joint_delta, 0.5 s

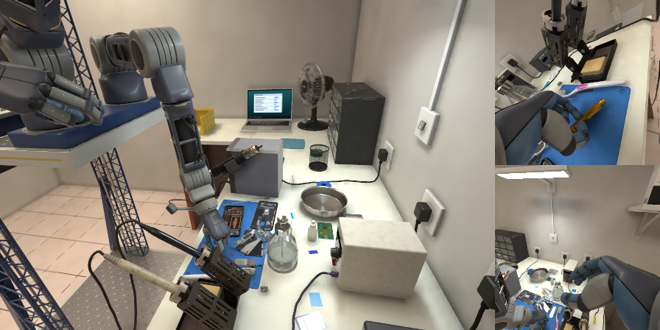R joints 20 42 -54 120 -97 -98 81, 522 -359 444, 13 71 -69, 99 -9 9, 24, tips 13 21 105, 20 58 105, 5 58 105, -9 34 55. L joints -37 84 -3 96 -12 -39 20, 597 -187 11, -8 -14 -99, -84 54 -1, 1, tips 14 -29 90, 16 -46 91, 6 -37 53, -9 -36 47. Torso joints 723. Camera 813 -630 516, -21 87 -45, 98 20 -6

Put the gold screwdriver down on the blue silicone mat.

R500500500500500500500499t500500500i500500500m500500500r500500500 L501516501484501500499499t502492496i501507496m500500499r500499500
